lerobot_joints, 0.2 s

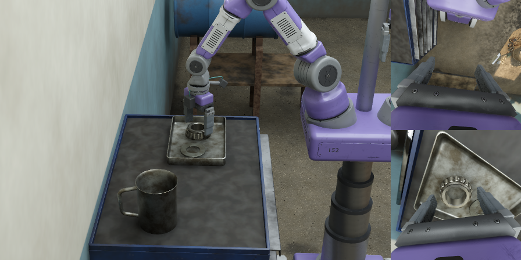R joints 61 10 -32 121 12 30 -51, 29 -539 43, 0 0 -100, 77 64 0, 94. L joints -49 12 0 83 -13 99 48, 297 -5 414, 0 0 -100, 0 100 0, 94. Torso joints 322. Camera 1787 -471 1070, -86 -4 -51, -4 100 0
{"right_j1.pos": 61.0, "right_j2.pos": 9.9, "right_j3.pos": -31.9, "right_j4.pos": 121.5, "right_j5.pos": 11.7, "right_j6.pos": 30.2, "right_j7.pos": -50.7, "right_grip.pos": 100, "left_j1.pos": -49.0, "left_j2.pos": 12.5, "left_j3.pos": -0.5, "left_j4.pos": 83.5, "left_j5.pos": -13.2, "left_j6.pos": 99.1, "left_j7.pos": 48.1, "left_grip.pos": 100, "t1.pos": 322.1}

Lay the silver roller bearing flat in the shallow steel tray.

{"right_j1.pos": 56.4, "right_j2.pos": 1.2, "right_j3.pos": -34.2, "right_j4.pos": 122.6, "right_j5.pos": 1.5, "right_j6.pos": 36.2, "right_j7.pos": -41.5, "right_grip.pos": 100, "left_j1.pos": -49.0, "left_j2.pos": 12.4, "left_j3.pos": -0.5, "left_j4.pos": 83.5, "left_j5.pos": -13.2, "left_j6.pos": 99.1, "left_j7.pos": 48.1, "left_grip.pos": 100, "t1.pos": 322.1}
